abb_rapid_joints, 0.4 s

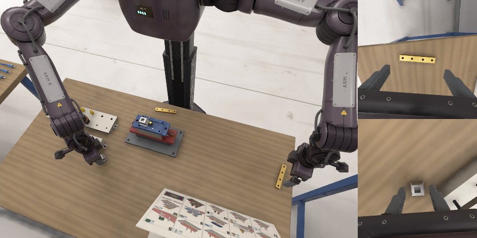R joints 86 16 -128 66 -52 11 4, 548 -144 36, 0 0 -100, -62 -78 0, 48. L joints 96 80 -126 74 -61 8 -14, 388 590 97, 0 0 -100, 98 -18 0, 108. Torso joints 871. Base. Camera 709 287 857, -46 -18 -87, -31 95 -3
T_ROB_R: MoveAbsJ [86.0,15.9,-128.0,66.3,-52.1,10.8,4.0], vmax, fine, tool0;
T_ROB_R: g_MoveTo 47.6;
T_ROB_L: MoveAbsJ [95.6,80.3,-125.8,74.4,-60.5,8.4,-14.4], vmax, fine, tool0;
T_ROB_L: g_MoveTo 107.9;
Set_torso [870.6];
Set_base [0.0,0.0,0.0];

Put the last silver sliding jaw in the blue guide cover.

T_ROB_R: MoveAbsJ [83.8,14.8,-128.4,63.8,-50.8,10.6,3.3], vmax, fine, tool0;
T_ROB_L: MoveAbsJ [95.6,80.4,-125.8,74.4,-60.5,8.4,-14.4], vmax, fine, tool0;
Set_base [0.1,-0.1,0.0];
